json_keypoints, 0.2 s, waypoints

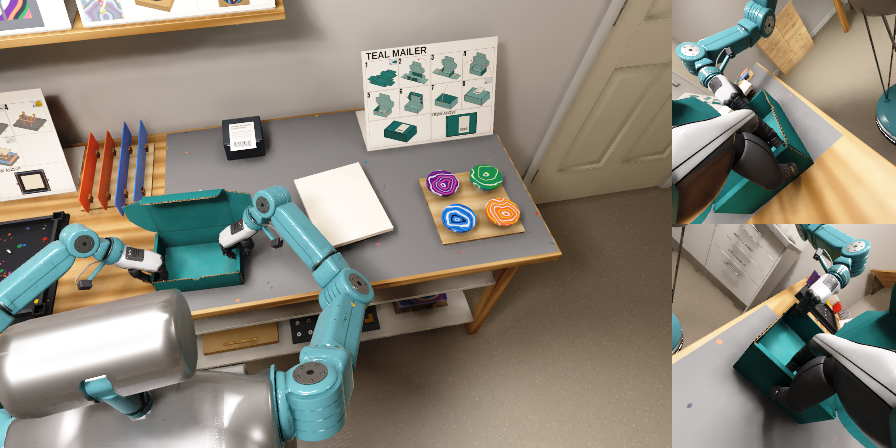R 555 -93 840, 1 3 -100, 1 100 3, 0, tips 15 35 123, 17 55 123, 7 46 60. L 515 113 841, 2 -2 -100, 0 100 -2, 0, tips 15 -35 123, 18 -53 122, 7 -45 59. Base. Camera -115 -246 1887, 57 -9 -82, -16 -99 0
{"right": {"points": [554.0, -96.2, 960.3, 555.3, -102.9, 840.1, 555.5, -83.0, 840.6], "thumb": [14.8, 35.4, 122.9], "index": [16.5, 54.9, 123.0], "middle": [6.9, 45.6, 59.7]}, "left": {"points": [512.0, 116.1, 960.9, 514.7, 123.2, 840.7, 514.6, 103.2, 841.2], "thumb": [14.5, -34.5, 122.6], "index": [18.0, -53.0, 122.0], "middle": [6.6, -45.2, 59.1]}, "base": [0.0, 0.0, 0.000]}

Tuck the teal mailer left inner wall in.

{"right": {"points": [554.8, -95.9, 946.3, 554.1, -103.5, 826.2, 554.3, -83.5, 826.6], "thumb": [16.3, 48.4, 118.9], "index": [17.5, 48.0, 119.9], "middle": [6.8, 45.2, 63.6]}, "left": {"points": [513.7, 117.2, 941.9, 513.7, 124.8, 821.7, 513.7, 104.8, 822.1], "thumb": [17.6, -52.0, 116.5], "index": [19.1, -43.1, 118.0], "middle": [6.5, -44.7, 63.0]}, "base": [0.1, 0.0, 0.000]}
